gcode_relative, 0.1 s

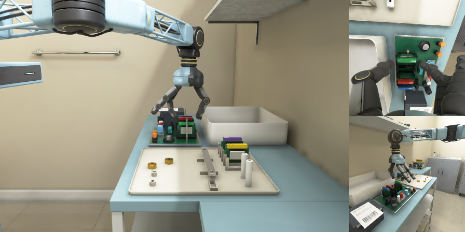R 751 217 113, -3 -1 -100, -99 -12 3, 68, tips 0 -46 176, 30 122 159, 0 44 178, -30 122 159. Camera 830 -856 321, -12 97 -20, 99 12 0

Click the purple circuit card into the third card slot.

G91 G1 X9.5 Y-9.6 Z5.6
M100 (ring) 0.0 1.6 -1.7
